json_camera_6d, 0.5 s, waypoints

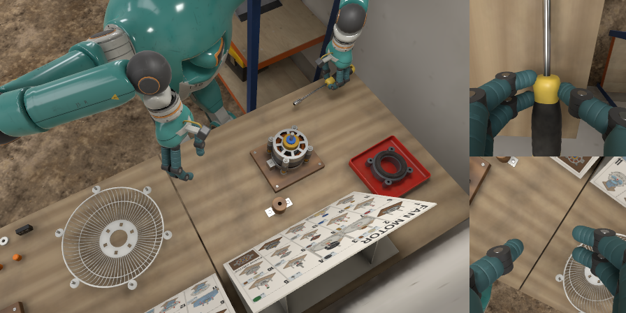R -92 11 743, 21 63 75, -45 74 -49, 47, tips 0 -32 146, 12 31 146, -12 32 146. L 301 -241 1087, 2 47 88, -48 -77 42, 18, tips 0 17 144, 12 -18 146, -12 -18 146. Base. Camera 930, -3 -47 -88
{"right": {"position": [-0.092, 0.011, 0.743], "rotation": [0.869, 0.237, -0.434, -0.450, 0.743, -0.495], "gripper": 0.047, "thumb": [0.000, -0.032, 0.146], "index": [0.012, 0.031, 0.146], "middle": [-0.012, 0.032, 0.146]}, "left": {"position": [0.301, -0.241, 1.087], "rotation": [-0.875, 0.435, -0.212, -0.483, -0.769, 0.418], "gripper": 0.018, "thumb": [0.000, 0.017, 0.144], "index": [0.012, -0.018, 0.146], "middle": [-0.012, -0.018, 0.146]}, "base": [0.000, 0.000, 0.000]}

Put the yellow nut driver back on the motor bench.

{"right": {"position": [-0.092, 0.010, 0.743], "rotation": [0.869, 0.237, -0.434, -0.450, 0.743, -0.495], "gripper": 0.047, "thumb": [0.000, -0.033, 0.146], "index": [0.012, 0.032, 0.146], "middle": [-0.012, 0.032, 0.146]}, "left": {"position": [0.305, -0.236, 1.105], "rotation": [-0.875, 0.432, -0.216, -0.483, -0.766, 0.424], "gripper": 0.003, "thumb": [0.000, -0.012, 0.129], "index": [0.012, 0.008, 0.134], "middle": [-0.012, 0.008, 0.134]}, "base": [0.000, 0.000, 0.000]}
